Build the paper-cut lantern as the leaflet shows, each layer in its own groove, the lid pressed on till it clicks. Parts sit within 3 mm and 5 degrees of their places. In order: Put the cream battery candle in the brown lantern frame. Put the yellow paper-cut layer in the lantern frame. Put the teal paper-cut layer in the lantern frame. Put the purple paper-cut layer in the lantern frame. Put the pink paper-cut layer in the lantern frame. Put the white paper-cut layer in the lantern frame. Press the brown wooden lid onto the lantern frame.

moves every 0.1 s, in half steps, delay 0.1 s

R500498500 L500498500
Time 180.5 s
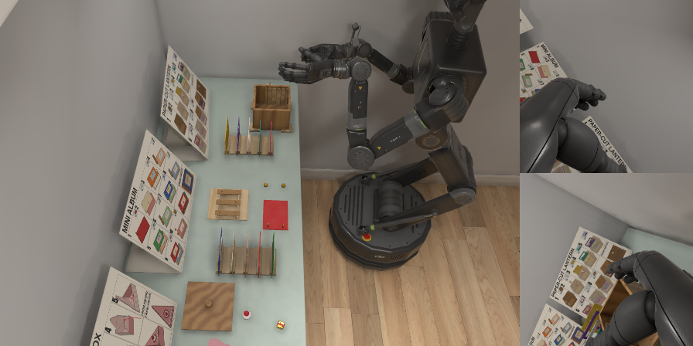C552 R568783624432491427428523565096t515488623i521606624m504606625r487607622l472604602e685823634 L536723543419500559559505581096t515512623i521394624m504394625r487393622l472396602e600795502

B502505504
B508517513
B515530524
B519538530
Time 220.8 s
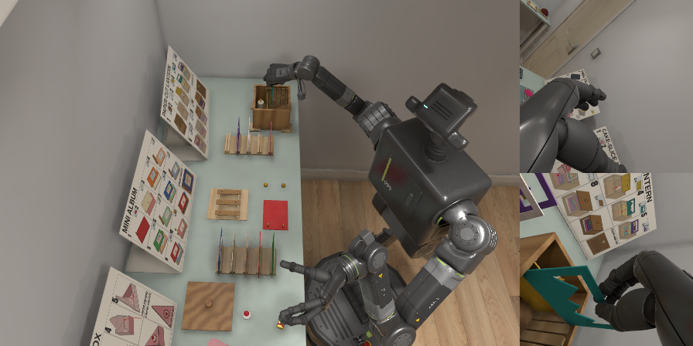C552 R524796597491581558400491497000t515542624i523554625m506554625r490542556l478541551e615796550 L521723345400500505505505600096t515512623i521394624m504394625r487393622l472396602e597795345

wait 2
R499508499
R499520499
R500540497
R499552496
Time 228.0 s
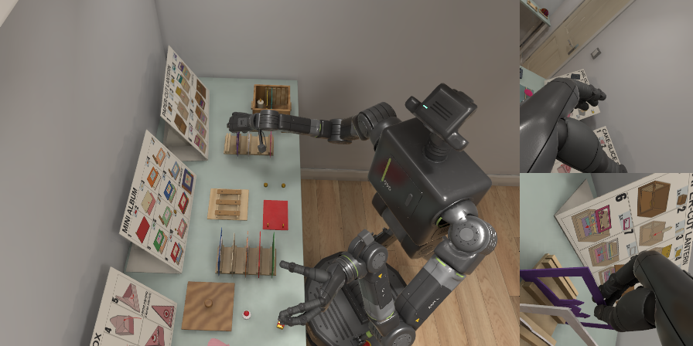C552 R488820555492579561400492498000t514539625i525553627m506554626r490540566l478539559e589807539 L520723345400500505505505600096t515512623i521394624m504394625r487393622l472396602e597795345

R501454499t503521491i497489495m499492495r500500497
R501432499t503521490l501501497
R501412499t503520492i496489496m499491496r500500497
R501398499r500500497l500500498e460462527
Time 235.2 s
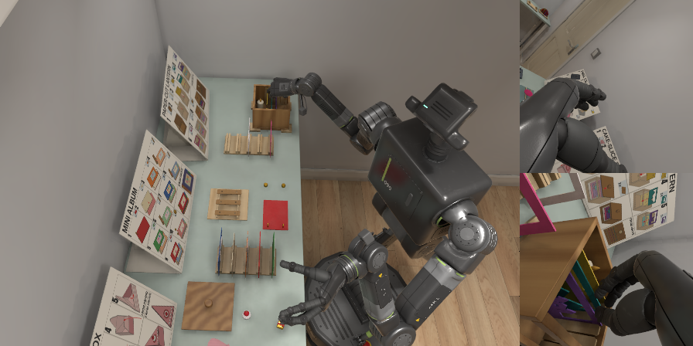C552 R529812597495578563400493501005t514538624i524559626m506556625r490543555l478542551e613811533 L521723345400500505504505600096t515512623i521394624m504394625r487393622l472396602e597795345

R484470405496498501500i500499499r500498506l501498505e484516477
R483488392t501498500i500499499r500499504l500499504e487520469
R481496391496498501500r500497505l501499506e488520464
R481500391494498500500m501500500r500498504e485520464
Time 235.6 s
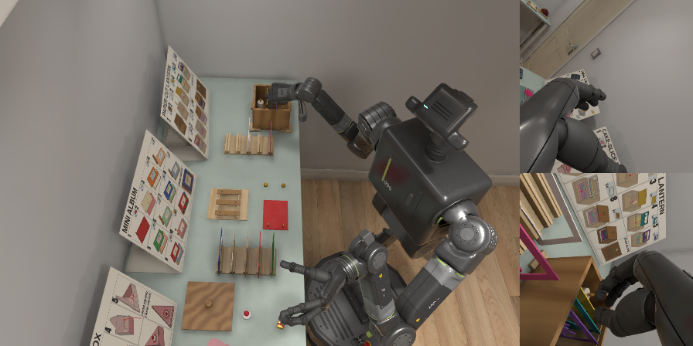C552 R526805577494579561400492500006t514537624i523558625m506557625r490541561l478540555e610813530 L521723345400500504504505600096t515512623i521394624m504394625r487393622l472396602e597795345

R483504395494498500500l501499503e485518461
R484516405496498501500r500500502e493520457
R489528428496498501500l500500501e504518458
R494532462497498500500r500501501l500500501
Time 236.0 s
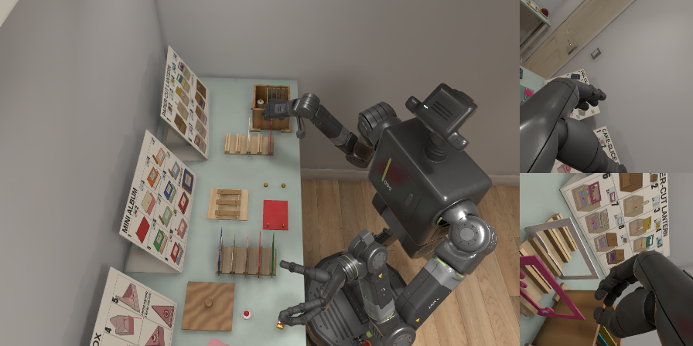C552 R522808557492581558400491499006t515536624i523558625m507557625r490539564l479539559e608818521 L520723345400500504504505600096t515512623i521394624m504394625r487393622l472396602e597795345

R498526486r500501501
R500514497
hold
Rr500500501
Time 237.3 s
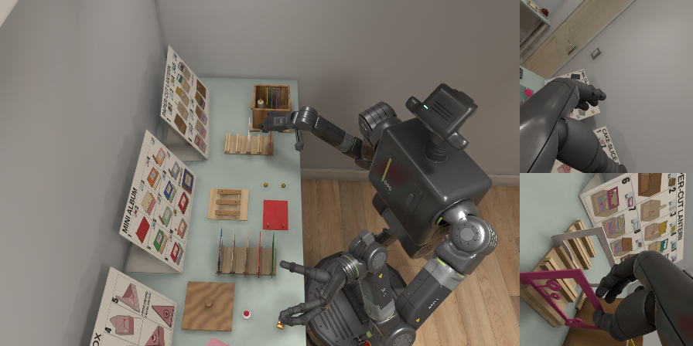C552 R521819554492582557400491498015t515532624i523562625m507562625r490540566l479539560e616818518 L521723345400500505505505600096t515512623i521394624m504394625r487393622l472396602e597795345

Re506498503
hold
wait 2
Rt500505500i500496500m500496500
hold
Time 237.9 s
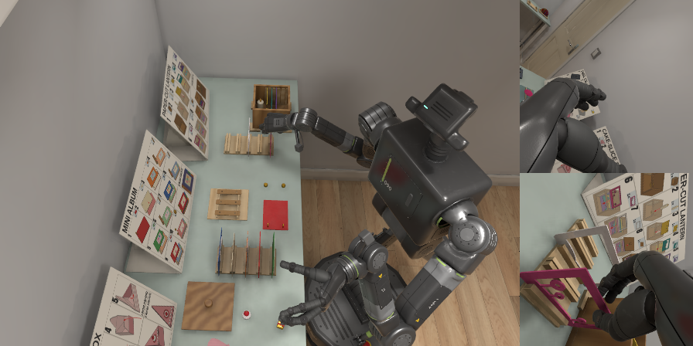C552 R521820554492582557400491498015t515532624i523562625m507562625r490540566l479539560e617817519 L521723345400500505505505600096t515512623i521394624m504394625r487393622l472396602e597795345

Ri500496500m500495500
Rt500504500i500495500m500495500
Rt500504500m500495500
Ri500495500m500495500
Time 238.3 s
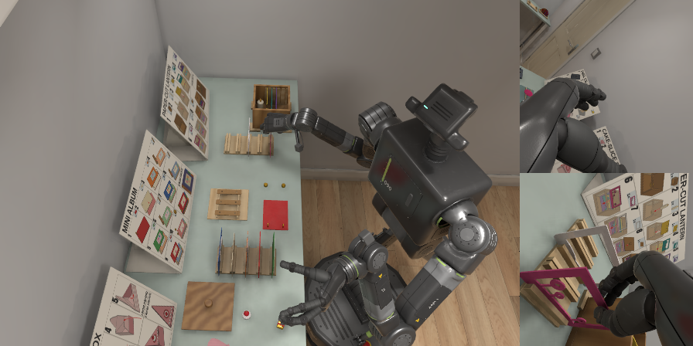C552 R522820554492582557400491498004t515537624i524557625m507557625r490540566l479539560e617817519 L521723345400500505505505600096t515512623i521394624m504394625r487393622l472396602e597795345

Rt500504500i500495500m500495500
Rt501504498i500498499m499498499r500500499
Rt502513495i499496497m499496497r500500498l500500498
R499498499t503521491i498493496m499493495r500500497l501500497
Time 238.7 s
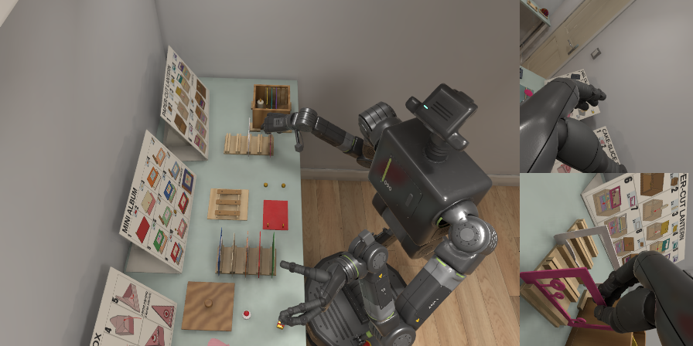C552 R522820554492582557400491498000t515539625i524553626m507553626r490540566l479539560e617817519 L521723345400500505505505600096t515512623i521394624m504394625r487393622l472396602e597795345

R499490499i498492496m499491495r500500497
R499478499i497491496r500500497l501501497
R500458497r500500497
R500436497r500500497l500500498
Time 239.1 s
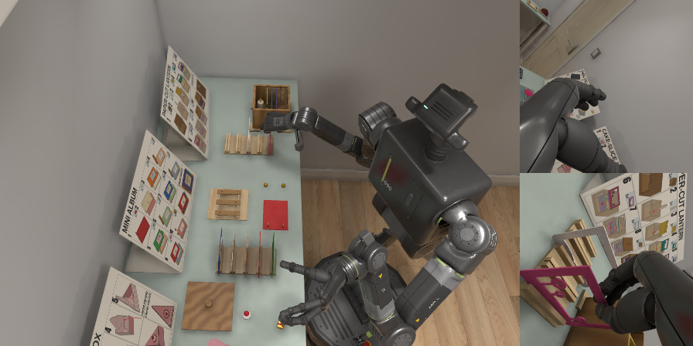C552 R521819554492581557400491498000t515541624i524553625m506553625r491540563l479539557e616817520 L521723345400500505505505600096t515512623i521394624m504394625r487393622l472396602e597795345

R499416499r500500497l500500498
R500402500
R501396501r499501497l500501498
R503394506
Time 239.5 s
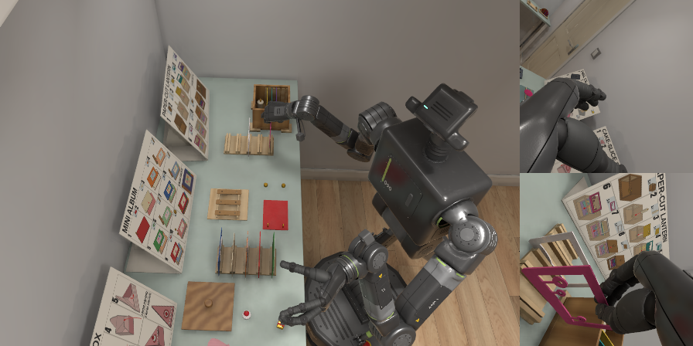C552 R521806554491581557400491498000t514541624i522553625m506553625r491540559l479540554e607815528 L521723345400500505505505600096t515512623i521394624m504394625r487393622l472396602e597795345

R508414528
R517444561t502518492r500501499l500501498
R525474587
R527492598
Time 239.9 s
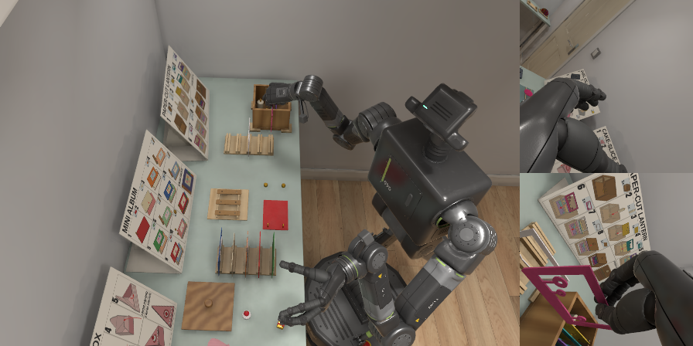C552 R523786560492582557400491498000t514541623i522553625m506553625r490541557l478541552e596809538 L520723345400500505505505600096t515512623i521394624m504394625r487393622l472396602e597795345

R529498600r500502499
R529500603
R527502598
R526506591
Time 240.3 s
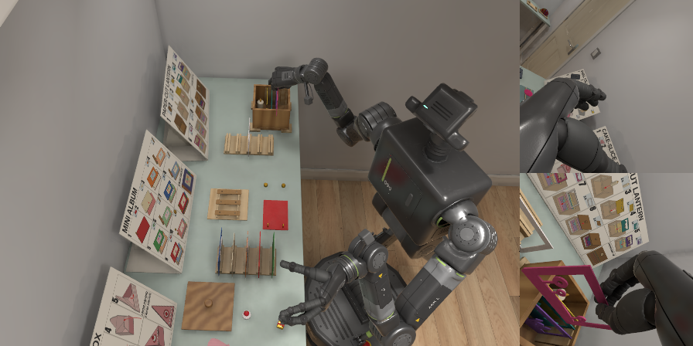C552 R529785581492582557400491498000t514542623i522553625m506553625r490542556l478542551e600807541 L521723345400500505505505600096t515512623i521394624m504394625r487393622l472396602e597795345

R520512570
R512520538
R504520513
R500510500
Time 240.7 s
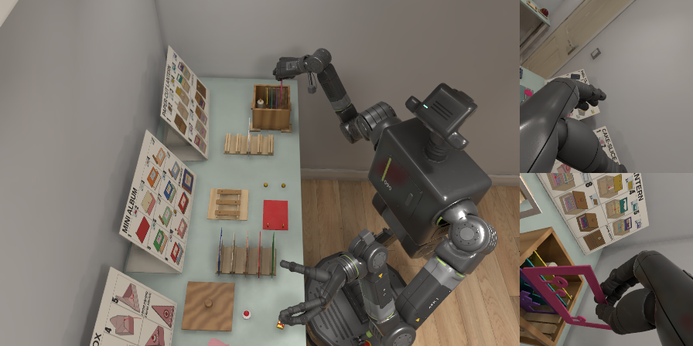C552 R533788596492582557400491498000t514542623i522553625m506553625r490543556l478542551e603806542 L521723345400500505505505600096t515512623i521394624m504394625r487393622l472396602e597795345

hold
hold
hold
hold
hold
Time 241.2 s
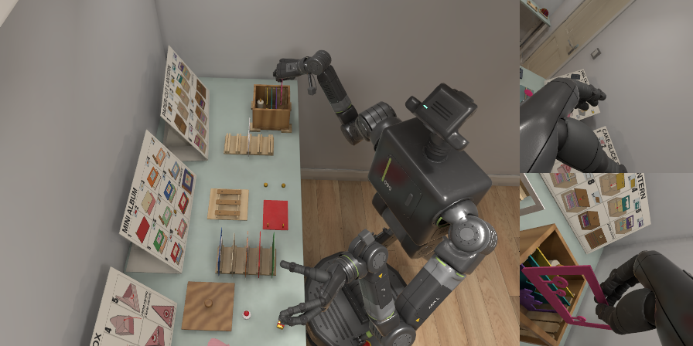C552 R534790597492582557400491498000t514542623i522553625m506553625r490543556l478542551e604806541 L521723345400500505505505600096t515512623i521394624m504394625r487393622l472396602e597795345

hold
R499498496
Rt501517493i499491497m500490495
hold
R499498499
hold
R499500499
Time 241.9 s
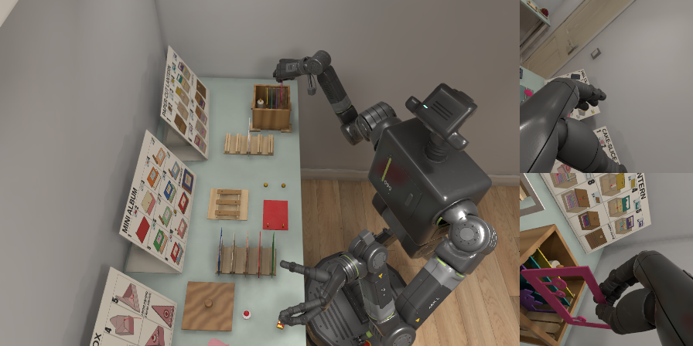C552 R533790597492582557400491498000t514541623i523553625m507553625r490543556l478542551e604806541 L521723345400500505505505600096t515512623i521394624m504394625r487393622l472396602e597795345

R501504499503500500500
R501508499504498499500
R500510500
R500510500
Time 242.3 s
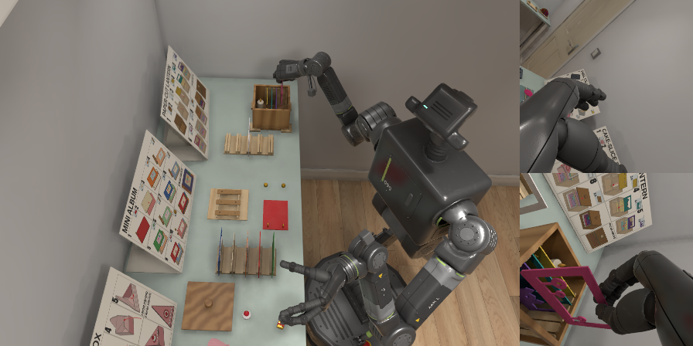C552 R534791597492581559400492497000t514541623i523553625m507553625r490543556l478542551e605807540 L521723345400500505505505600096t515512623i521394624m504394625r487393622l472396602e597795345

R501510499
R500510497
R500508497
R499508499
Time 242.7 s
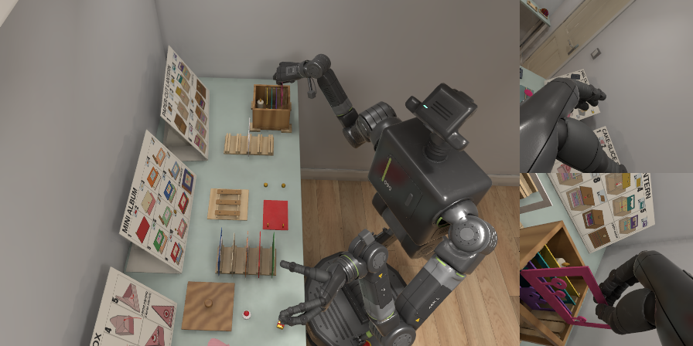C552 R534794597492581559400492497000t514541623i523553625m507553625r490543556l478542551e606808539 L521723345400500505505505600096t515512623i521394624m504394625r487393622l472396602e597795345

R499510499
R499510499
R500508497
hold
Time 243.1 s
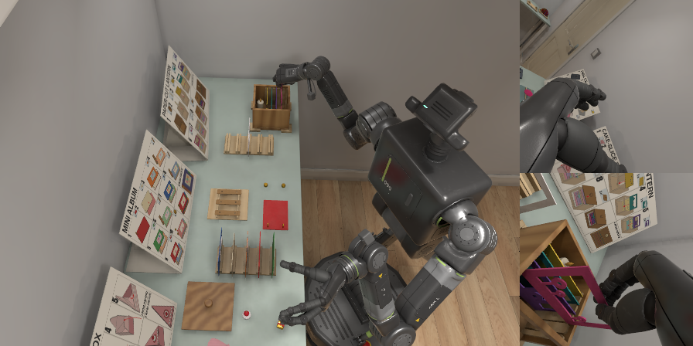C552 R534796597492581559400492497000t514541623i523553625m507553625r490543556l478542551e606809538 L521723345400500505505505600096t515512623i521394624m504394625r487393622l472396602e597795345

hold
hold
R499508496
R499522496
R499540499e506518472
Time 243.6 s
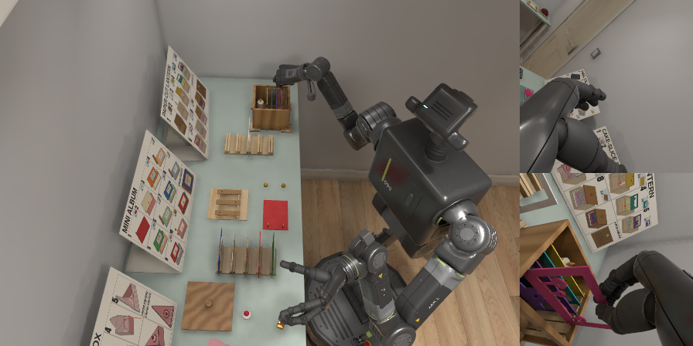C552 R534797597492581559400492497000t514541623i523553625m507553625r490543556l478542551e607809537 L521723345400500505505505600096t515512623i521394624m504394625r487393622l472396602e597795345

R499552499
R500560497
R500558497
R500546497
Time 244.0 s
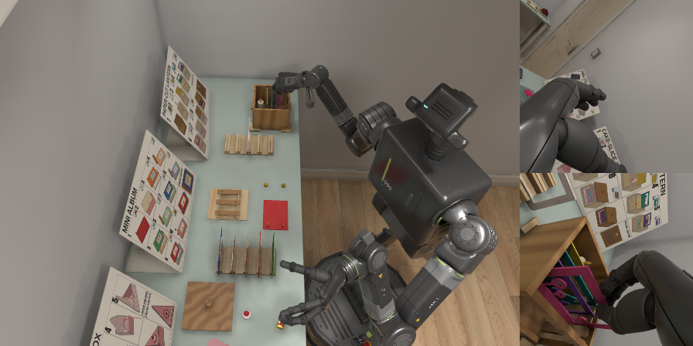C552 R534808597492581559400492497000t514541623i523553625m507553625r490543556l478542551e609813531 L521723345400500505505505600096t515512623i521394624m504394625r487393622l472396602e597795345

R500536497
R500526497
R499518499t502518493m499490494
R499508499
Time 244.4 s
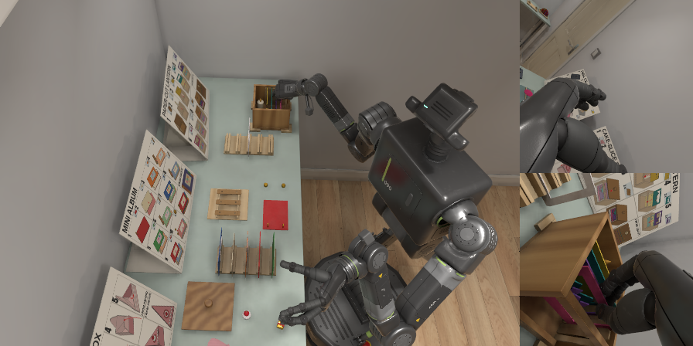C552 R534816597492581559400492497000t514541623i523553625m507553625r490543556l478542551e611815526 L521723345400500505505505600096t515512623i521394624m504394625r487393622l472396602e597795345

R500502497
hold
hold
hold
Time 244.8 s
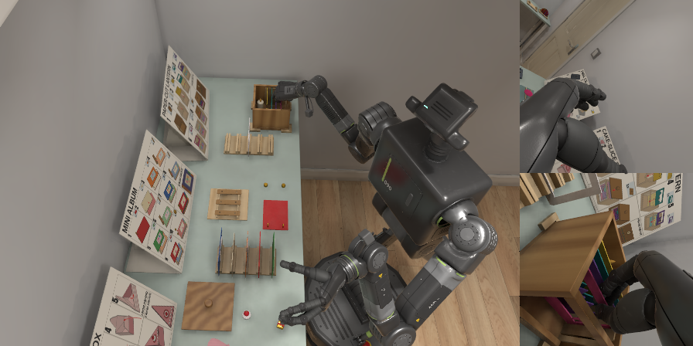C552 R534818597492581559400492497000t515541624i523553625m508553624r490543556l478542551e611815526 L521723345400500505505505600096t515512623i521394624m504394625r487393622l472396602e597795345

Rt501509497i499496499m499495498
Rt500500499i500499500m500499500
Rt500499500i500501500m500501500
Rt500499500i500502500m500502500
Rt500499500i500503499m500502499
Rt500499500i500503500
R499496499i500503500m500501499
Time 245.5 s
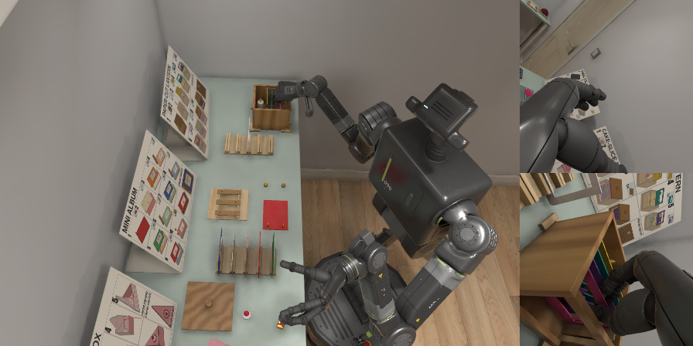C552 R534818597492581559400492497001t515539624i523554625m508555625r490543556l478542551e611815526 L521723345400500505505505600096t515512623i521394624m504394625r487393622l472396602e597795345

hold
Ri500503500
R499496499
R499492499i500504501
R499486499t500498500
R497468497m500499500
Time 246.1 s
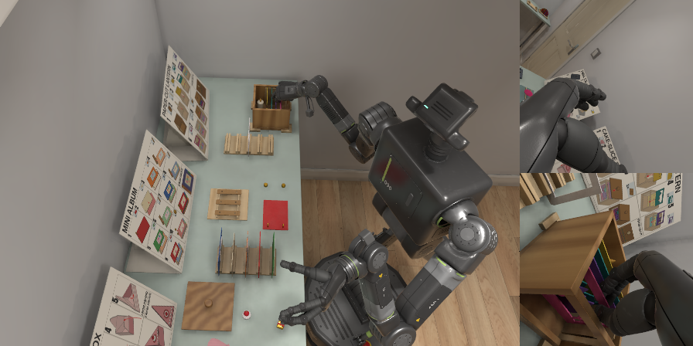C552 R534818597491581558400492497002t515539624i523555625m508557624r490543556l478542551e611815526 L521723345400500505505505600096t515512623i521394624m504394625r487393622l472396602e597795345

R497444494m500500501r500500501l500500501e485490522
R484436477i500499500m499501501r500500503l500499503e475492521
R459450448r500499503l501497504e466500508
R441470424t500499501r500498506l501498505e459508492
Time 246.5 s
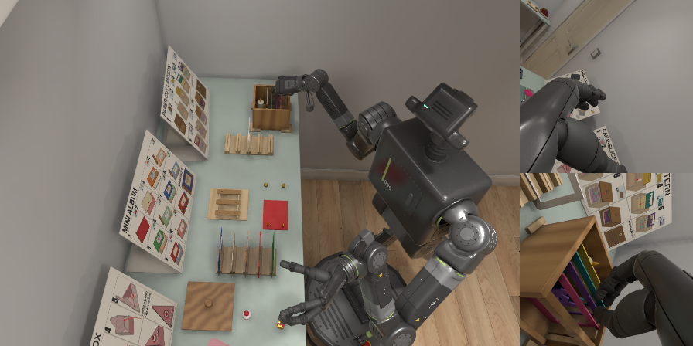C552 R533809596491580559400491497005t515537624i523558626m508557625r490543557l478541552e609814529 L521723345400500505505505600096t515512623i521394624m504394625r487393622l472396602e597795345

R433486415r500499504l500499503
R430496412m499500500r499500504l500500502
R430500412501502501500r500500502l500500502
R430498412r500500502
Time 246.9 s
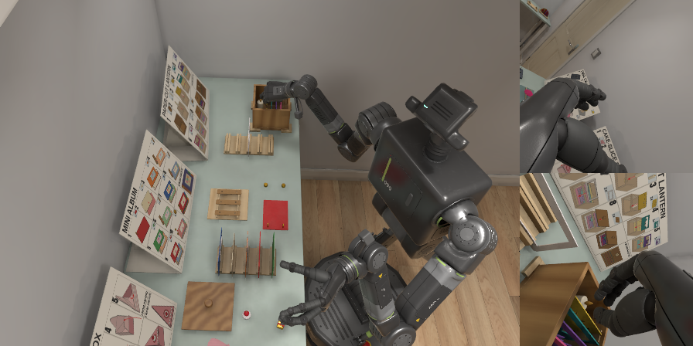C552 R521805582492580559400492497006t514536625i523557625m507557625r490541562l478539556e600815527 L521723345400500504504505600096t515512623i521394624m504394625r487393622l472396602e597795345

R430498412r500500502l501500502
R435504418
R441516424r500499501l500500501
R456528442r500499501l500500501
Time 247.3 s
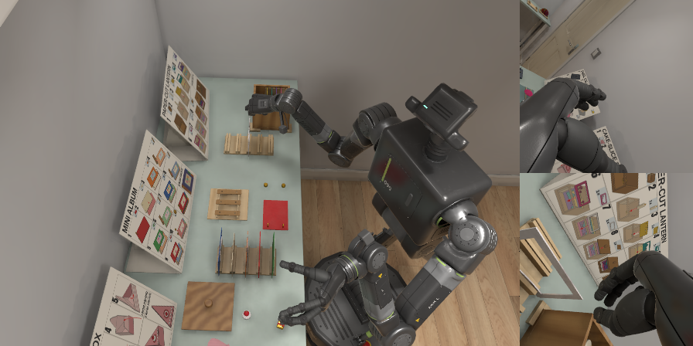C552 R505806562492580559400491498006t514536625i523557625m506557625r490541565l479539559e590817521 L520723345400500504504505600096t515512623i521394624m504394625r487393622l472396602e597795345

R475532468
R493526490
R500512497
hold
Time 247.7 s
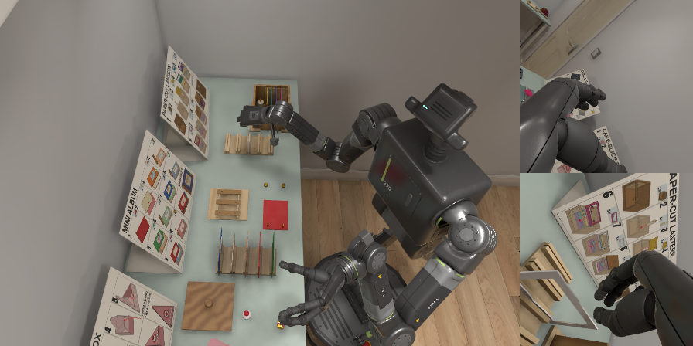C552 R499812555492580559400491498006t514536625i523557625m506557625r490540566l479539560e588819516 L520723345400500505505505600096t515512623i521394624m504394625r487393622l472396602e597795345

R501498499
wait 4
R503498500
hold
hold
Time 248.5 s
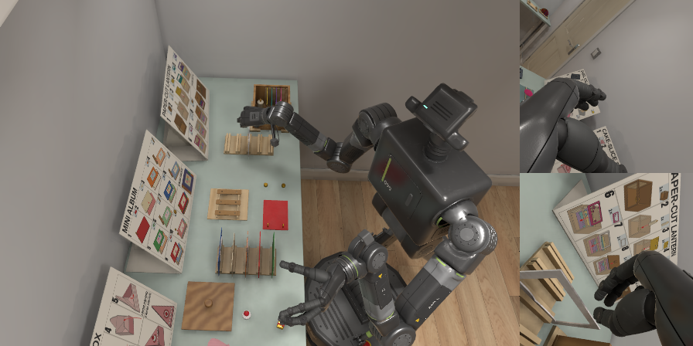C552 R499812555492580559400491498006t514536625i523557625m506557625r490540566l479539560e588819516 L520723345400500505505505600096t515512623i521394624m504394625r487393622l472396602e597795345

hold
R500506497t501496500i501505500m500505500
R500514497
R501524499t500496500
R501530499i500501500
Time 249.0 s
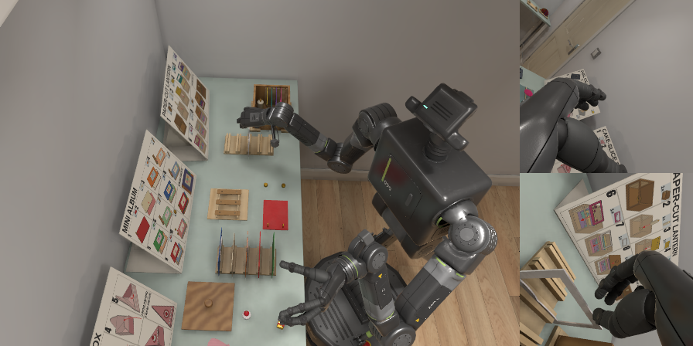C552 R499814555492580559400491498012t515534625i524560625m506561625r490540566l479539560e589819516 L520723345400500505505505600096t515512623i521394624m504394625r487393622l472396602e597795345

R501528499
R500520497
R500510497
hold
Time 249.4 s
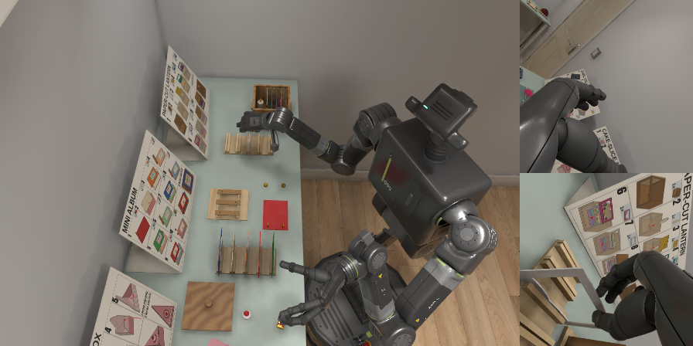C552 R499819555492580559400491498015t515532625i524562625m506562625r490540566l479539560e592820514 L520723345400500505505505600096t515512623i521394624m504394625r487393622l472396602e597795345

hold
hold
Rt500506500i500495500m500495500
hold
Rt500506500i500494500m500495500
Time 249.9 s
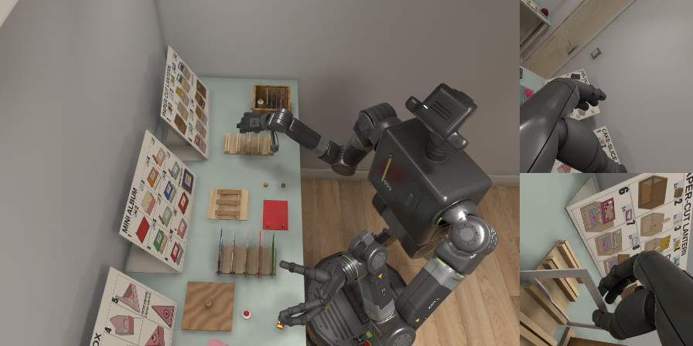C552 R499820555492580559400491498013t515533625i524561626m506561625r490540566l479539560e592820514 L520723345400500505505505600096t515512623i521394624m504394625r487393622l472396602e597795345

Rt500506500i500494500m500495500
Rt500505500i500494500m500495500
Rt500505500m500495500
R501490499t501506498i499497499m500499499
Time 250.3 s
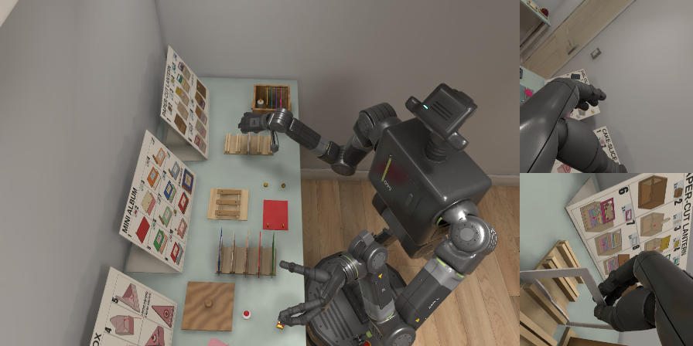C552 R499820555492580559400491498000t515539625i524554626m506555625r490540566l479539560e592820514 L520723345400500505505505600096t515512623i521394624m504394625r487393622l472396602e597795345

R501478499t502514494i498494497m500496497r500500498l500500498
R500456500t502522490i497490495m499493495r500500497l501500497
R500434500t502522490i497489495m499491495e461490515
R501414499i497489495r500500497l501501497
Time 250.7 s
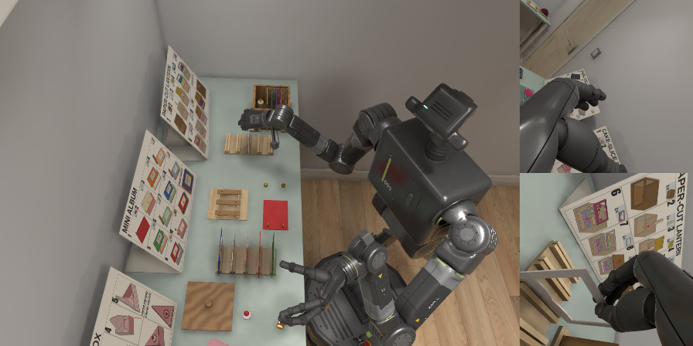C552 R499814555492580559400491498000t515542624i524553625m506554625r490540564l479539557e591820515 L520723345400500505505505600096t515512623i521394624m504394625r487393622l472396602e597795345

R500400497r500500497
R504394502l500500498
R510392507r500500497l500500498
R526414525
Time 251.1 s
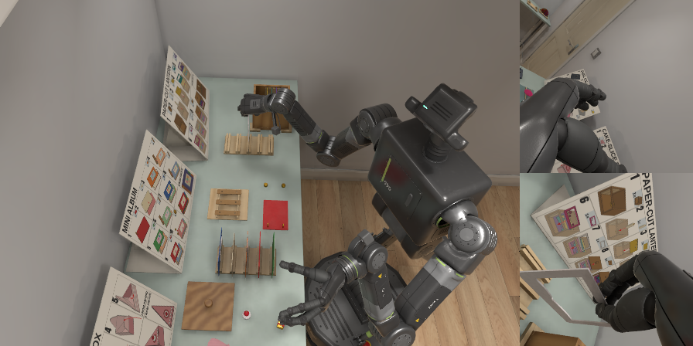C552 R500794555491580559400491498000t514542624i524553625m506554625r490540561l479539555e579815521 L520723345400500505505505600096t515512623i521394624m504394625r487393622l472396602e597795345

R548448551r500501497l500501498
R566478569
R575492578
R575498578m500490495r500501498l500501499
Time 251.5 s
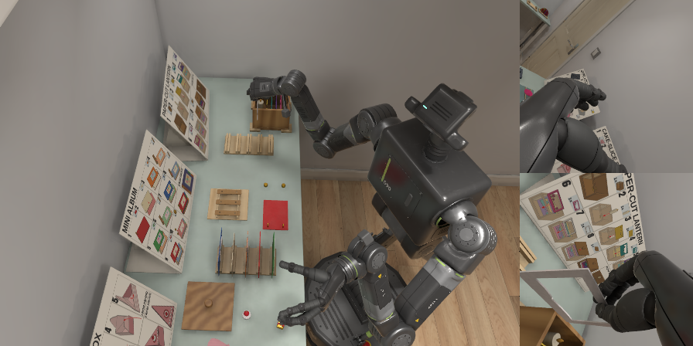C552 R510785566491580559400491498000t514542624i524553625m506554625r490541558l479540552e576811528 L520723345400500505505505600096t515512623i521394624m504394625r487393622l472396602e597795345

R573500577e535504511
R572500575e529502511
R572500575t503520492r499501499l500501499
R572502575
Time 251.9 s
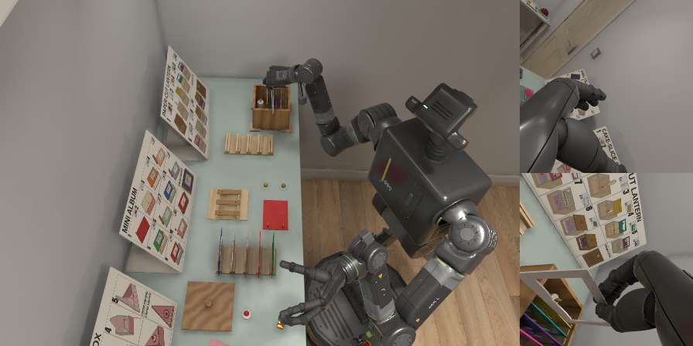C552 R525785582491580559400491498000t514542624i524553625m507554625r490542556l478541552e584811531 L520723345400500505505505600096t515512623i521394624m504394625r487393622l472396602e597795345

R569504572
R554510556
R533520532
R512522510
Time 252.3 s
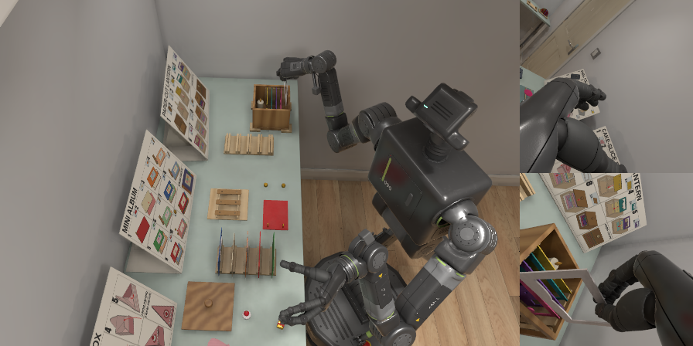C552 R538787596491580559400491498000t515542624i524553625m507554625r490542556l478542551e590811534 L521723345400500505505505600096t515512623i521394624m504394625r487393622l472396602e597795345

hold
hold
hold
hold
hold
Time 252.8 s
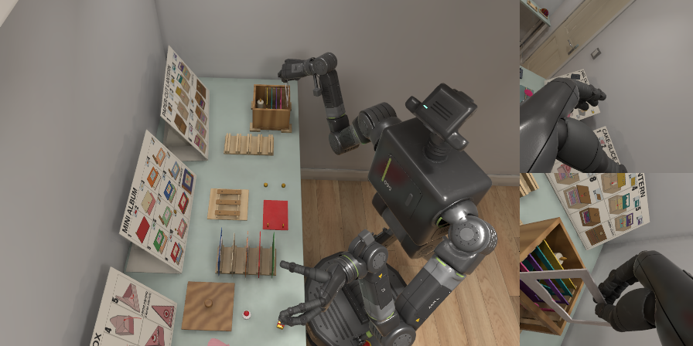C552 R539790597492580559400491498000t515542624i524553625m507554625r490542556l478542551e592812533 L521723345400500505505505600096t515512623i521394624m504394625r487393622l472396602e597795345

hold
R497498497
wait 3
R500498497500502500500
R500502497501506501500
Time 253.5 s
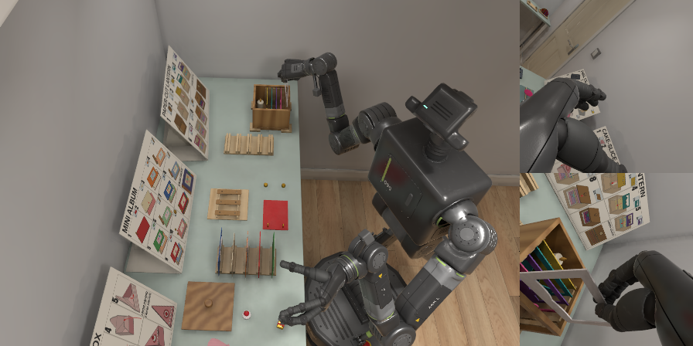C552 R538790597492580559400491498000t515542624i524553625m507554625r490542556l478542551e591812533 L521723345400500505505505600096t515512623i521394624m504394625r487393622l472396602e597795345

R500506497501508501500t504521491r500501500
R502508496501506501500
R500508497
R501510499501502501500
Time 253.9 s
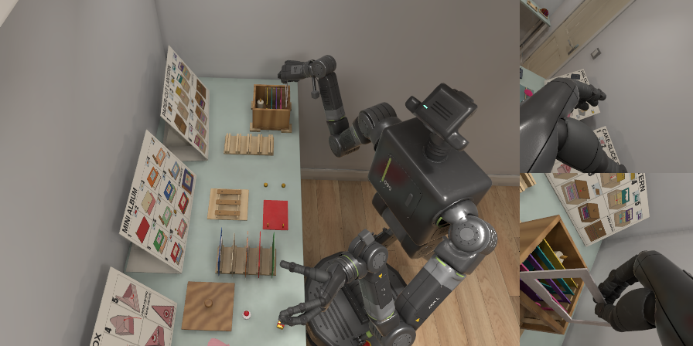C552 R539792597494580560401490503000t515542624i524553625m507554625r490543556l478542551e592813531 L521723345400500505505505600096t515512623i521394624m504394625r487393622l472396602e597795345

R501510499
R500510497500502500500
R500510497
R500510497
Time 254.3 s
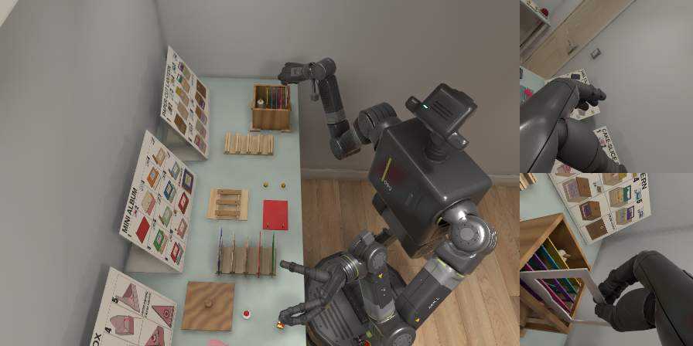C552 R539794597494579560401490504000t515542624i524553625m507554625r490543556l478542551e593814528 L521723345400500505505505600096t515512623i521394624m504394625r487393622l472396602e597795345

R500510497
R499508499
hold
hold
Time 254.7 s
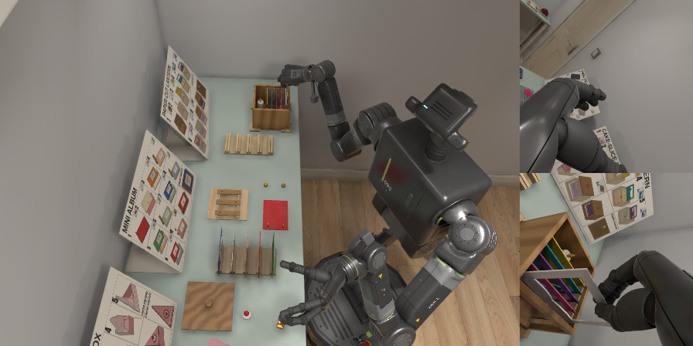C552 R539796597494580560401490504000t515542624i524553625m507554625r490543556l478542551e593815527 L521723345400500505505505600096t515512623i521394624m504394625r487393622l472396602e597795345

R500498497
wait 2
R500506497
R500518497i498490496m498490495
R500536497e505514470
R499550499
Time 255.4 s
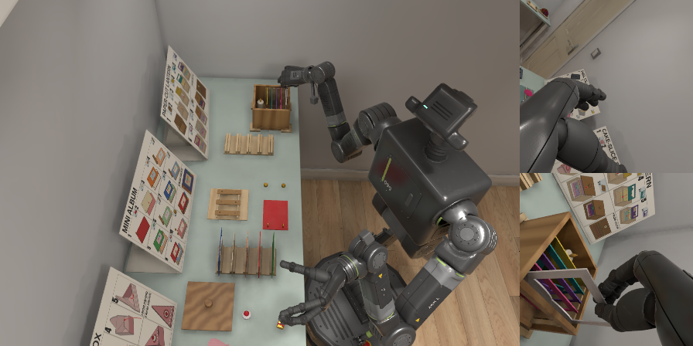C552 R539798597494580560401490504000t515542624i524553625m507554625r490543556l478542551e594816525 L521723345400500505505505600096t515512623i521394624m504394625r487393622l472396602e597795345

R499554499
R500544497
R500534497
R500524497
